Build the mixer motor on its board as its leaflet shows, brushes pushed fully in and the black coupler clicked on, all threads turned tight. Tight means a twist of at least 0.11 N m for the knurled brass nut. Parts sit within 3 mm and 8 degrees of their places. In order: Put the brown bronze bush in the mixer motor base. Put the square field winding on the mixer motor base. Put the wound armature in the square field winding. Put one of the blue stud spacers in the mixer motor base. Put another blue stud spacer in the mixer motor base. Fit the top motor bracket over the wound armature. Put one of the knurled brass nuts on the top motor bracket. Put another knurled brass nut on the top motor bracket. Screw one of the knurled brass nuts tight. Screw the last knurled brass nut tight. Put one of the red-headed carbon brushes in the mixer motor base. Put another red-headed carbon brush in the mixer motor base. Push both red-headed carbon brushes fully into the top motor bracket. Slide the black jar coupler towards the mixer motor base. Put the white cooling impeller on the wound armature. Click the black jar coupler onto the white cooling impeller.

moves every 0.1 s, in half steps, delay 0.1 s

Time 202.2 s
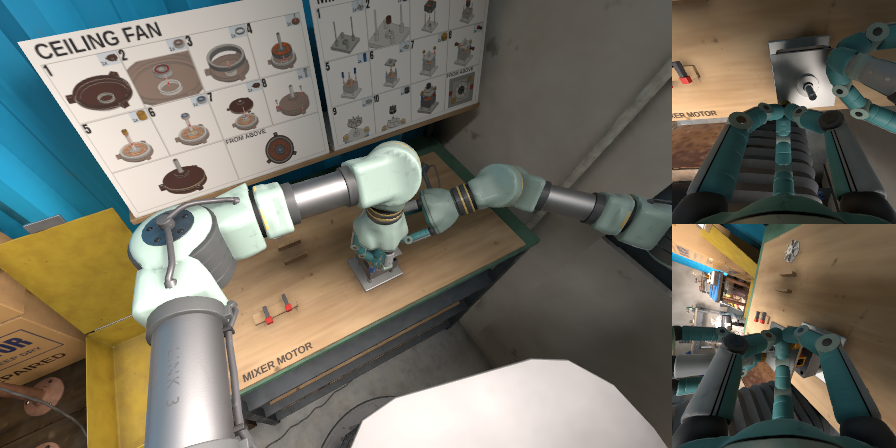C555 R525635344413550494550587503000t500491646i507501645m493502645e635597310 L518634325500600500570500572002t500509646i507495646m492494647e457575292

L499516498499582498500i509496505
Li510496504
Lm503505497
hold
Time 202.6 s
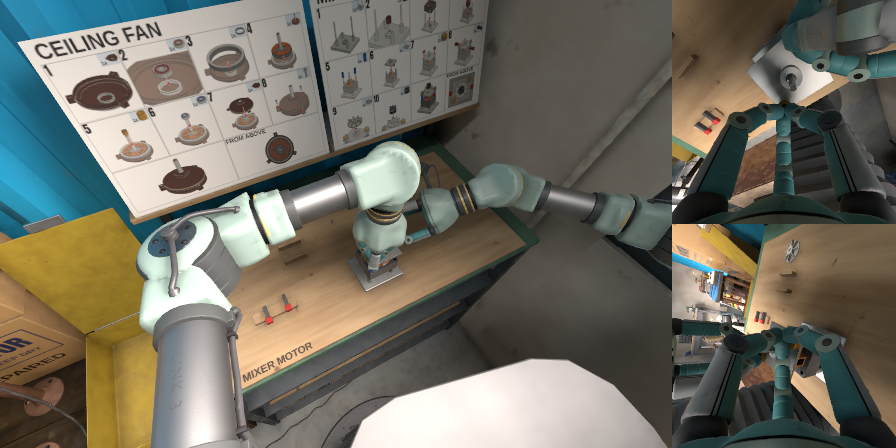C555 R525635344413550494550587503000t500491646i507501645m493502645e635597310 L518635325500600501594500534003t500509647i507495646m492494647e457580291

Li510496505
L499508498t500500499m503505498
L499494498
L499486498500478500500i511496505m503505498
L497488499500434500500m500501500
